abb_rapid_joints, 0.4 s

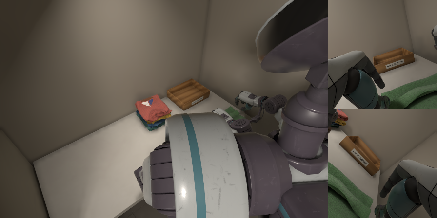R joints 23 35 -15 106 34 -43 -15, 718 -261 875, 44 -3 -89, 77 53 36, 10, tips 22 37 153, 23 80 155, 9 54 93. L joints 41 13 -67 108 -31 -99 97, 604 -90 871, 46 -5 -89, -76 -53 -36, 10, tips 22 -37 153, 23 -80 155, 8 -55 93. Torso joints 539. Base. Camera -159 256 1701, 73 -4 -68, -7 -100 -2
T_ROB_R: MoveAbsJ [22.8,34.6,-15.1,105.9,34.2,-43.3,-14.8], vmax, fine, tool0;
T_ROB_R: g_MoveTo 10.1;
T_ROB_R: Set_thumb [21.5,36.5,153.2];
T_ROB_R: Set_index [23.1,79.7,155.1];
T_ROB_R: Set_middle [8.9,54.3,93.0];
T_ROB_L: MoveAbsJ [41.0,13.0,-67.3,107.5,-30.6,-98.8,96.9], vmax, fine, tool0;
T_ROB_L: g_MoveTo 10.2;
T_ROB_L: Set_thumb [21.6,-36.6,153.3];
T_ROB_L: Set_index [23.2,-79.9,154.6];
T_ROB_L: Set_middle [8.5,-54.5,92.7];
Set_torso [539.1];
Set_base [0.0,0.0,0.0];

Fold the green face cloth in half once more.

T_ROB_R: MoveAbsJ [26.1,33.3,-16.9,103.7,33.2,-46.5,-14.5], vmax, fine, tool0;
T_ROB_R: g_MoveTo 4.7;
T_ROB_R: Set_thumb [21.5,40.6,153.2];
T_ROB_R: Set_index [24.1,74.2,155.1];
T_ROB_R: Set_middle [8.9,54.5,92.6];
T_ROB_L: MoveAbsJ [41.1,13.7,-64.8,107.1,-27.1,-97.0,96.3], vmax, fine, tool0;
T_ROB_L: g_MoveTo 5.3;
T_ROB_L: Set_thumb [21.6,-41.1,153.3];
T_ROB_L: Set_index [23.7,-76.9,154.6];
T_ROB_L: Set_middle [8.5,-54.5,92.1];
Set_base [-0.2,-0.1,0.0];
